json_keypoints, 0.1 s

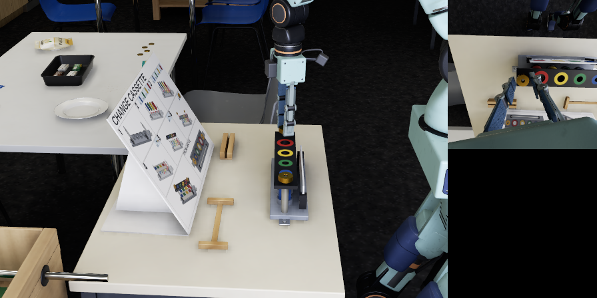R 373 -212 916, 0 0 -100, -28 96 0, 38. Base. Camera 408 1173 1548, 8 -89 -45, -100 -8 -2
{"arm": {"points": [372.5, -211.9, 1036.2, 380.6, -239.7, 916.2, 364.4, -184.4, 916.1]}, "base": [0.0, 0.0, 0.000]}

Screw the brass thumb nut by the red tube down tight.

{"arm": {"points": [372.5, -211.9, 1036.2, 392.7, -232.5, 916.2, 352.4, -191.3, 916.2]}, "base": [-0.1, 0.0, 0.000]}
